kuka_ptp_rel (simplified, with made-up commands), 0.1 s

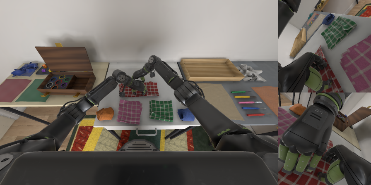R joints 61 2 -49 38 78 -76 -68, 566 7 798, -7 1 -100, 1 100 1, 40, tips 15 20 124, 21 74 125, 4 74 125, -13 75 122, -28 77 109. L joints 43 20 -51 88 65 -68 -48, 480 1 797, 16 -1 -99, 1 100 -1, 40, tips 15 -19 124, 21 -74 126, 4 -74 125, -13 -75 122, -28 -77 109. Torso joints 400. Base. Head 0 55. Camera 96 0 1362, 57 0 -82, 0 -100 0

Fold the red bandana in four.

R: PTP_REL {A1 0.02, A2 -0.17, A3 0.03, A4 -0.51, A5 0.01, A6 0.13, A7 -0.36}
R: GRIP(39.8)
L: PTP_REL {A1 -0.05, A2 -0.07, A3 -0.04, A4 -0.13, A5 -0.04, A6 0.09, A7 -0.07}
